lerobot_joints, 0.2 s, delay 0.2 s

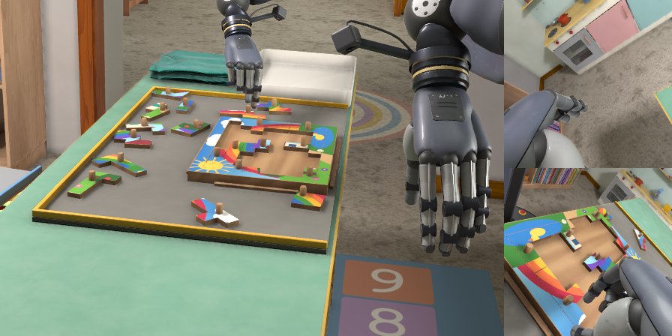R joints 49 81 -78 74 133 -77 -117, 363 -494 80, -4 6 -100, -5 100 6, 17, tips 15 25 125, 15 69 125, 6 44 74, -10 41 66, -21 39 59. L joints 82 86 -90 135 55 -109 127, 359 430 231, 0 0 -100, -17 -99 0, 96, tips 15 12 123, 21 -106 124, 4 -106 125, -13 -107 122, -28 -104 102. Torso joints 720. Base. Camera 707 1186 595, -19 -91 -37, -98 19 5
{"right_j1.pos": 48.8, "right_j2.pos": 81.1, "right_j3.pos": -77.9, "right_j4.pos": 73.7, "right_j5.pos": 132.9, "right_j6.pos": -76.8, "right_j7.pos": -116.5, "right_grip.pos": 18, "right_thumb_x.pos": 14.5, "right_thumb_y.pos": 24.6, "right_thumb_z.pos": 124.6, "right_index_x.pos": 15.3, "right_index_y.pos": 69.4, "right_index_z.pos": 125.2, "right_middle_x.pos": 5.9, "right_middle_y.pos": 43.7, "right_middle_z.pos": 73.8, "right_ring_x.pos": -9.9, "right_ring_y.pos": 40.7, "right_ring_z.pos": 65.6, "right_little_x.pos": -21.1, "right_little_y.pos": 39.4, "right_little_z.pos": 58.9, "left_j1.pos": 82.3, "left_j2.pos": 85.9, "left_j3.pos": -89.9, "left_j4.pos": 135.5, "left_j5.pos": 55.4, "left_j6.pos": -108.6, "left_j7.pos": 126.5, "left_grip.pos": 100, "left_thumb_x.pos": 15.0, "left_thumb_y.pos": 12.0, "left_thumb_z.pos": 123.1, "left_index_x.pos": 21.1, "left_index_y.pos": -105.7, "left_index_z.pos": 124.2, "left_middle_x.pos": 4.0, "left_middle_y.pos": -106.2, "left_middle_z.pos": 125.3, "left_ring_x.pos": -12.5, "left_ring_y.pos": -106.9, "left_ring_z.pos": 121.5, "left_little_x.pos": -28.1, "left_little_y.pos": -104.4, "left_little_z.pos": 102.2, "t1.pos": 720.1, "forward.pos": 0.0, "left.pos": 0.0, "turn_left.pos": 0.0}

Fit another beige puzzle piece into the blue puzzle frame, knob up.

{"right_j1.pos": 46.5, "right_j2.pos": 82.4, "right_j3.pos": -76.8, "right_j4.pos": 68.5, "right_j5.pos": 139.8, "right_j6.pos": -69.4, "right_j7.pos": -109.9, "right_grip.pos": 18, "right_thumb_x.pos": 14.8, "right_thumb_y.pos": 24.9, "right_thumb_z.pos": 123.9, "right_index_x.pos": 15.3, "right_index_y.pos": 68.4, "right_index_z.pos": 125.2, "right_middle_x.pos": 5.8, "right_middle_y.pos": 43.8, "right_middle_z.pos": 73.5, "right_ring_x.pos": -10.0, "right_ring_y.pos": 40.8, "right_ring_z.pos": 65.4, "right_little_x.pos": -21.3, "right_little_y.pos": 39.1, "right_little_z.pos": 58.9, "left_j1.pos": 82.3, "left_j2.pos": 85.9, "left_j3.pos": -89.9, "left_j4.pos": 135.4, "left_j5.pos": 55.4, "left_j6.pos": -108.7, "left_j7.pos": 126.5, "left_grip.pos": 100, "left_thumb_x.pos": 15.0, "left_thumb_y.pos": 12.0, "left_thumb_z.pos": 123.1, "left_index_x.pos": 21.1, "left_index_y.pos": -105.6, "left_index_z.pos": 124.2, "left_middle_x.pos": 4.0, "left_middle_y.pos": -106.2, "left_middle_z.pos": 125.3, "left_ring_x.pos": -12.6, "left_ring_y.pos": -106.9, "left_ring_z.pos": 121.5, "left_little_x.pos": -28.1, "left_little_y.pos": -104.4, "left_little_z.pos": 102.2, "t1.pos": 720.1, "forward.pos": 0.0, "left.pos": 0.0, "turn_left.pos": 0.0}
